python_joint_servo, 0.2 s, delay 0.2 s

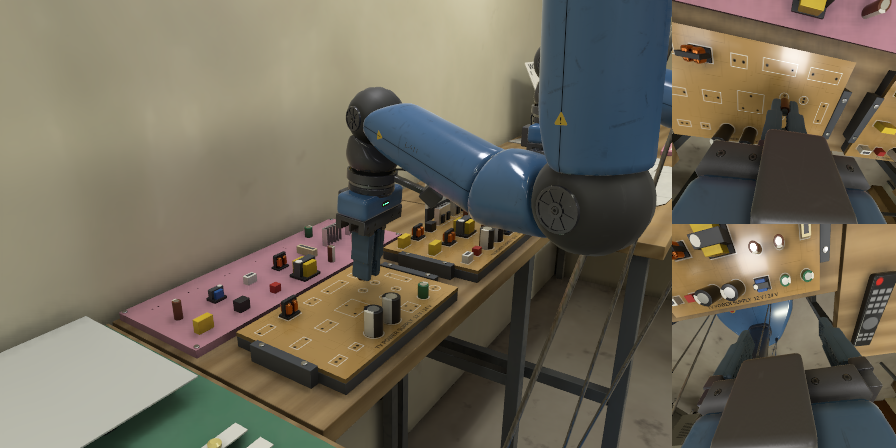R joints 13 -32 137 0 -105 -13, 230 -250 94, 0 0 -100, 0 -100 0, 94. L joints -20 -12 115 -2 -99 20, 363 119 49, 9 0 -100, 0 -100 0, 11. Torso joints 744. Camera -67 723 382, 59 -74 -34, -79 -61 -4
right.servo_j([0.226, -0.562, 2.397, 0.000, -1.836, -0.226])
right.gripper.move(0.094)
left.servo_j([-0.349, -0.203, 2.007, -0.029, -1.720, 0.347])
left.gripper.move(0.011)
torso.move(0.744)

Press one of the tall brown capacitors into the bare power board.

right.servo_j([0.225, -0.563, 2.398, 0.000, -1.835, -0.225])
left.servo_j([-0.352, -0.209, 1.963, -0.029, -1.671, 0.351])
left.gripper.move(0.006)
